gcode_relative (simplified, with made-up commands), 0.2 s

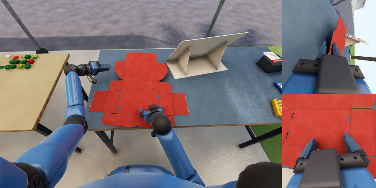R 458 -46 801, 71 16 -69, 22 -98 0, 94. L 737 218 861, 58 -71 -40, -17 -58 80, 20. Base. Head 0 54. Camera 101 0 1436, 59 0 -81, 0 -100 0

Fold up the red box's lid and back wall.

T2 G91 G1 X11.6 Y4.9 Z-24.6 A-1.7 B7.5 C-0.9 S20.3
